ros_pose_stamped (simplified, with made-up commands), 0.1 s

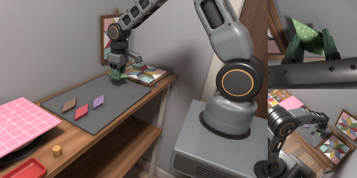R 511 -93 61, -1 0 -100, -4 100 0, 38. Camera 140 590 409, 34 -81 -47, -90 -43 7
pose: {position: {x: 0.5106, y: -0.0932, z: 0.0609}, orientation: {x: 0.018, y: -1.000, z: 0.000, w: 0.005}}
gripper: {position: 0.0380}

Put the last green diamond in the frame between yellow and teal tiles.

pose: {position: {x: 0.4882, y: -0.1382, z: 0.0608}, orientation: {x: -0.113, y: -0.994, z: -0.001, w: 0.005}}
gripper: {position: 0.0362}
